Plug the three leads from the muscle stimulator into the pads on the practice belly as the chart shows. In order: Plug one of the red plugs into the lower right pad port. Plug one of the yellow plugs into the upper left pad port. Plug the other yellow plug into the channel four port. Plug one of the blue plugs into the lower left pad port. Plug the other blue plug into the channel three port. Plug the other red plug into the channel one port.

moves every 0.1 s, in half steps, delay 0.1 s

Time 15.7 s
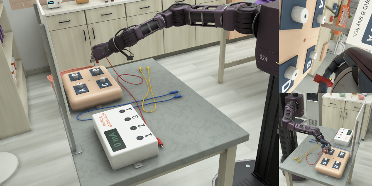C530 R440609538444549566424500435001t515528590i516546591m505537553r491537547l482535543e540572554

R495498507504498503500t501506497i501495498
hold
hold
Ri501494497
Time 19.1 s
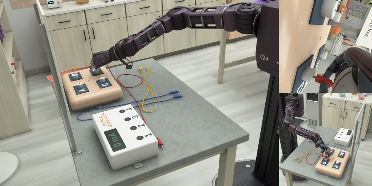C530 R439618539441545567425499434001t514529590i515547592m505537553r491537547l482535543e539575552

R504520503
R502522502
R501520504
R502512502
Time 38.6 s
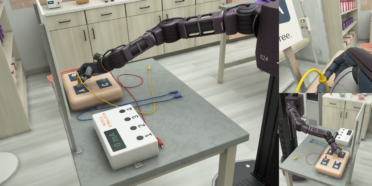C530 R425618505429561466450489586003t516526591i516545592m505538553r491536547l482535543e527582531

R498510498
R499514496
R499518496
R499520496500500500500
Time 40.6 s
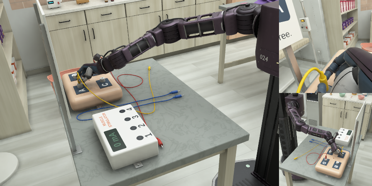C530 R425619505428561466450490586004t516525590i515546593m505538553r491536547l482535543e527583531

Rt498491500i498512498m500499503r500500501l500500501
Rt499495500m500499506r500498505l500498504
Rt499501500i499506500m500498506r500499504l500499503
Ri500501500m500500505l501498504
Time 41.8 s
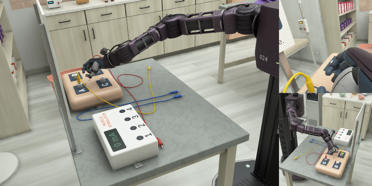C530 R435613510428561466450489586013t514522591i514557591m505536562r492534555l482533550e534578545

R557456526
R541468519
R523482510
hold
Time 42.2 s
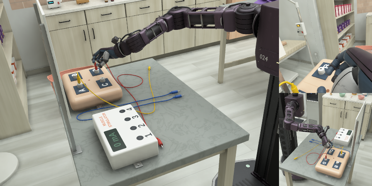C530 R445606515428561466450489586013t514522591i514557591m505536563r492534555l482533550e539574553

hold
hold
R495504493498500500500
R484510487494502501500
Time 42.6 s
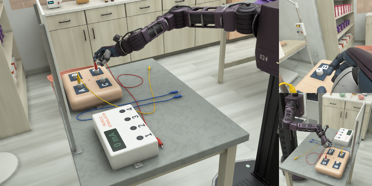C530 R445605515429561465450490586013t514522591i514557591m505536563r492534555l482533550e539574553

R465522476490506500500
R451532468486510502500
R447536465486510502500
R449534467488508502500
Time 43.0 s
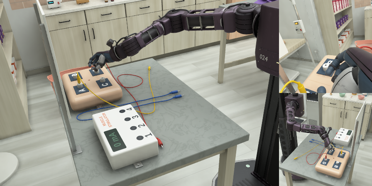C530 R436611509426557464454497589013t514522591i514557591m505536563r492534555l482533550e533578544

R458528473492506501500
R465522478
R472516483
R476514486
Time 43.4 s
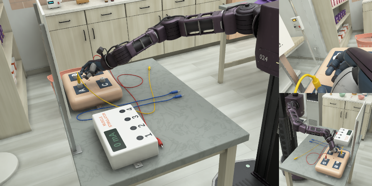C530 R428616505426556464456500590013t514522591i514557591m505536563r492534555l482533550e528581534

R482512489
R489506494
R496502497
hold
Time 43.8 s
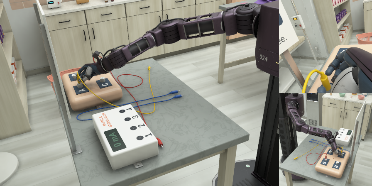C530 R425618504425556464456500590013t514522591i514557591m505536563r492534555l482533550e527583530

hold
Rt500505500i500495500
hold
Ri500495500
Ri500495500
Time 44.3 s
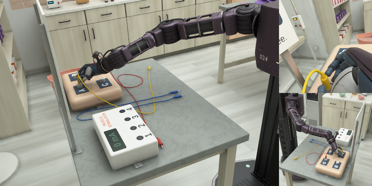C530 R425618504425556464457500590007t514525591i515553592m505536563r492534555l482533550e527583530

Rt500501500i500495500
Rt500501500i501495500
Rt500502500i500500499
Rt500504500i500501500
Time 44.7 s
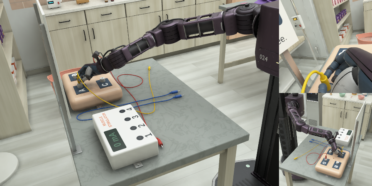C530 R425618504425556464457500590003t514527591i515549592m506536563r492534555l482533550e527583530

Rt501504497i501494497m500500499
Rt501509495i502488494m500500497r500500498l500500498
Rt502513492i504484490
Ri503485491m500500497r500500497l501500498
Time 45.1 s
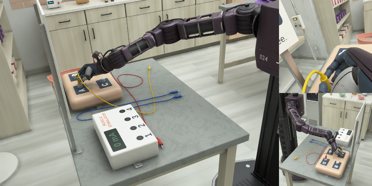C530 R425618504425556464457500590001t514529590i515549592m506536561r492534554l482533549e527583530

Ri503485491m500500497l501500498
Rr500500498
Rm500500497r500500498l500500498
hold
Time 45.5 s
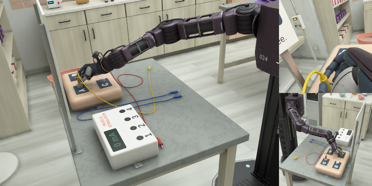C530 R425618504425556464457500590001t515529590i516548592m506536557r492534551l483533546e527583530

R502496498t502517490i503482487m500500497r500500498l500500498
R502494498496500497500t503518489i504481486r500500498
Ri504480486m500501498l500501498
R502498498t503517490i504481487r499501498
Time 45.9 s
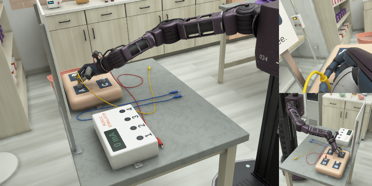C530 R425618504426556463457502590001t514529590i515548592m506537554r492533549l482533544e527583530

R502504498t502512494i503486491m500501499
R502508498t502508496i502489494m500501499l500501499
R502510498t502510495i502487492r500501499
Rt502512494i503486491
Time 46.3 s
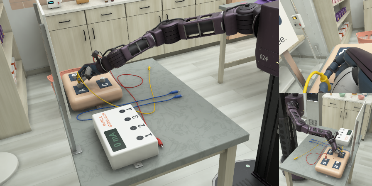C530 R425618504426556463457502590002t515529590i516548593m506538553r491534547l482535543e527583530

Rt502514492i503484489r500501500l500501500
Rt502516491i502483487r500501500
Rt502518490i503481486
Rt502519489i504481485
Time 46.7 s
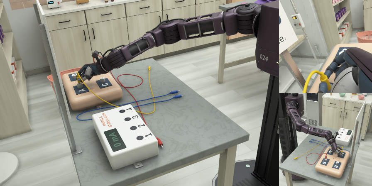C530 R425618504426556463457502590002t515529590i516548592m506538553r492536547l482535543e527583530

hold
hold
R500510498
R500514498
R501518496
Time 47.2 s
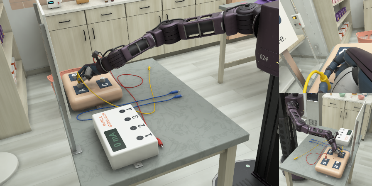C530 R425618504426556463457502590002t515529590i516548592m506538553r492536547l482535543e526583529

R501520496e501498496
Re499500496
R502514498t502517490
R504506501
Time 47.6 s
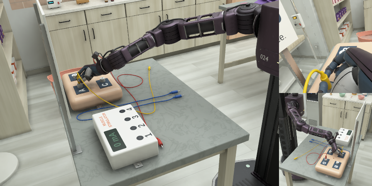C530 R425619504426555463456502590001t515530589i516548592m506538553r492536547l482535543e526583529

R504498501
R504496501
hold
hold
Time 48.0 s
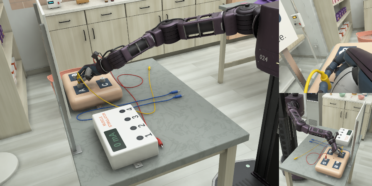C530 R425619504426556463456502590001t515529589i516548592m506538553r492536547l482535543e526582530

R504494501498500498500
R502494500496500497500
R502496500
R504502501
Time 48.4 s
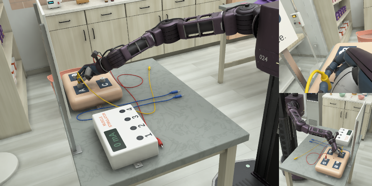C530 R425619504427557462456504590001t515529590i516548592m506538553r492536547l482535543e526582530

R504506499t502513494i503484488r500501499
R502508498t502510496i503487491
R502510498t502512495i503485489
Rt502514494i504483488
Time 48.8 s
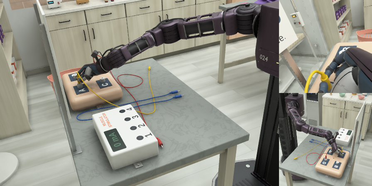C530 R425619504426556462456504590001t515529590i515548592m506538553r492536546l482535543e526582529

Rt502516492i504482486
Rt502518491i505480485
hold
R502510498
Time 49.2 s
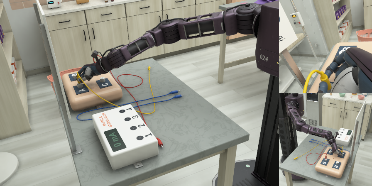C530 R425619504426556462456504590001t515529590i516548592m506538553r492536546l482535543e526582529

R502514498t502517491
R503520496
R503524496
R503526496
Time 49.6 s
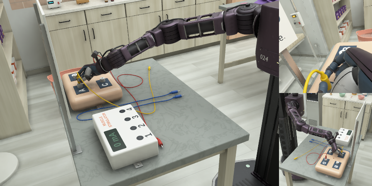C530 R425619504426556462456504590001t515529589i516548592m506538553r492536546l482535543e526583529

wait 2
R502516498t502518490i504481486
R501516496
hold
R501516494
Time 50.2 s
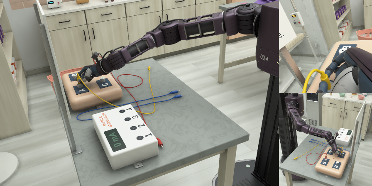C530 R425620504426556462457504590001t516530589i516548592m506538553r492536546l482535543e526583529

R503516494
R503510496
R504500499
R504494501
R504494501
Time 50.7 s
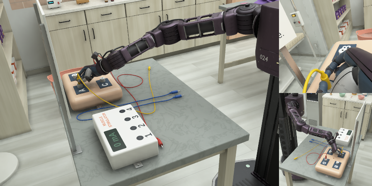C530 R425620504427556462456504590001t515530589i516548592m506538553r492536546l482535543e526583529

hold
Rt502514492i503484489
Rt501509496i502488493m500500499l500500499
Rt501507497i502490494
R504500501
R502504498t501506497i500492495
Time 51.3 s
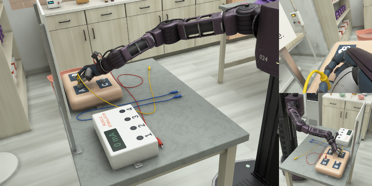C530 R425620504427557462456504590001t515529590i519547592m506538552r492536546l481536542e527583530

Rt500502499i497497498
Rt499499500i497501500
Rt499497500i499503500
Rt499495501i500505500
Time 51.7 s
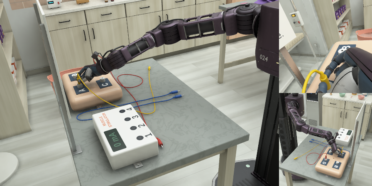C530 R425620504427556462456504590004t515527590i516550593m506538552r492537546l481535542e526583529

Rt499492500i499510499m500499505r500498502l500499502
Rt499495500i498508499m500499507r500498505l501497504
Rt500498500i499504499m500500506r500497505l500499504
R504496501i499500500m500500505r500499505l501499503
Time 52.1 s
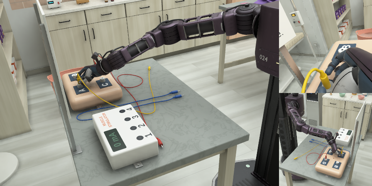C530 R425620504427557462456504590014t514521590i514558591m506537558r492534550l482533545e526583529

R508494503m500500504l501500504
R513490506r500501503
R525482510r500500502l500500503
R536474516m500500501r500500502
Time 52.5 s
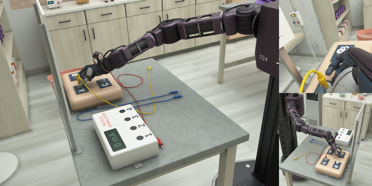C530 R427619505427557462456504590014t515521590i514558592m506537562r492534554l482533549e528583533

R549464524e523474558
R558458530
R566454533
R566452533
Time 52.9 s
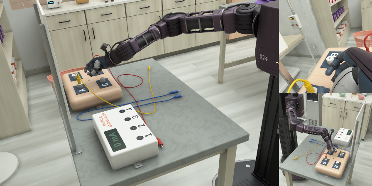C530 R437612510427556462457504590013t515521590i514558592m506537562r492534555l482533550e534578545

R552462527
R536474516
R519486507
R508494501
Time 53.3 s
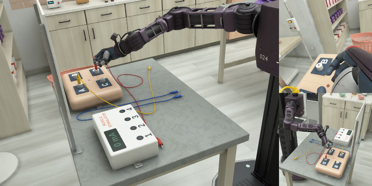C530 R445606514427556462457504590013t515521590i514558592m506537562r492534555l482533550e539575552

hold
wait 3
R502492498
R502480498e500480500
R502466498e500464500
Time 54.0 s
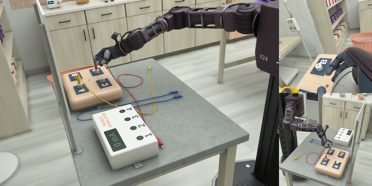C530 R445605514427557462456504590013t515521590i514558592m506537562r492534555l482533550e539574553

R502452498e500448500
R502444498e500448500
R500432500e500444500
R502436500e500446500
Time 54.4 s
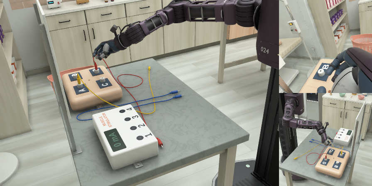C530 R445596514427557462456504590013t515521590i514558592m506537562r492534555l482533550e539564553

R502444498e500448500
R502448498e500450500
R502450498e500450500
R502448498e500448500
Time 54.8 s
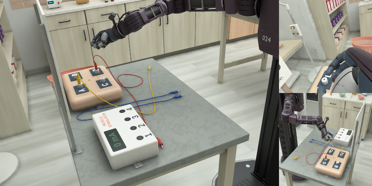C530 R445585514427557462456504590013t515521590i514558592m506537562r492534555l482533550e539554553

R502448498e500448500
R502448498e500450500
R502450498e500450500
R502448498e500450500
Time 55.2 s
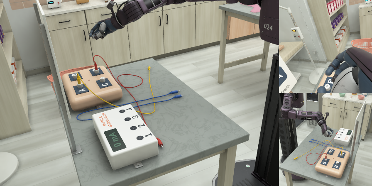C530 R445575514427557462456504590013t515521590i514558592m506537562r492534555l482533550e539544553

R502452498e500450500
R502462498e500452500
R502476498e500466500
hold
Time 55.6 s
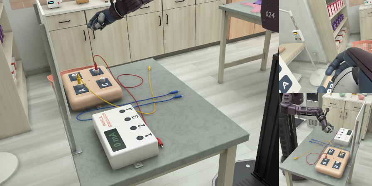C530 R445567514427557462456504590013t515521590i514558592m506537562r492534555l482533550e539535552

hold
hold
hold
R506498503503498496500
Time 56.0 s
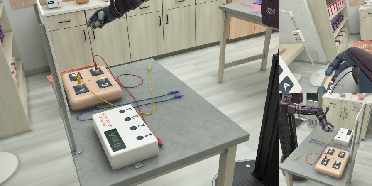C530 R445566514427557462456504590013t515521590i514558592m506537562r492534555l482533550e539535552

R511502508507494493500
R518508515512488488500
R525514522515484482500
R530518527520480477500
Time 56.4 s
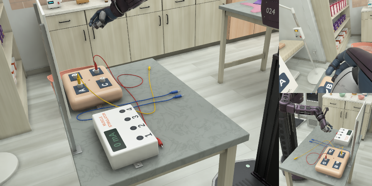C530 R448568517434564461451502587013t515521590i514558592m506537562r492534555l482533550e541534555

R532520530522478475500
R532522530523478473500
R531522531523478473500
R533522532525478474500
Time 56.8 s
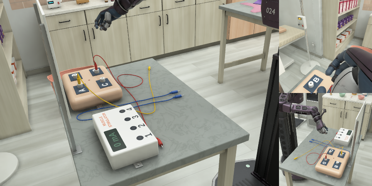C530 R454573523452580464439499579013t515521590i514558592m506537562r492534555l482533550e545532559

R533522532525476474500
R534524530525476474500
R533528532525478474500
R537534534526478478500
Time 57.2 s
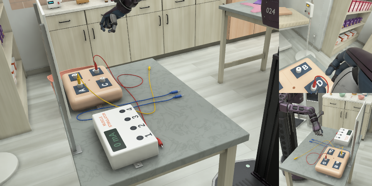C530 R461579530472592472427499568013t515521590i514558592m506537562r492534555l482533550e548531562

R541540537530478481500
R544546538531478483500
R546550540531478483500
R546552538531478483500
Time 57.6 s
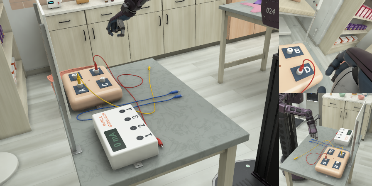C530 R470588538487598488417496556013t515521590i514558592m506537562r492534555l482533550e552532565

R546552540531478483500
R548552538533478483500
R548552540533478483500
R548554540531478483500
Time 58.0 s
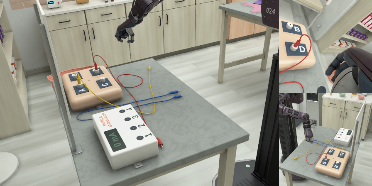C530 R479598547499600509409496542013t515521590i514558592m506537562r492534555l482533550e556532567

R546554540531480485500
R546556540533480485500
R546556538533478485500
R547558536533478487500
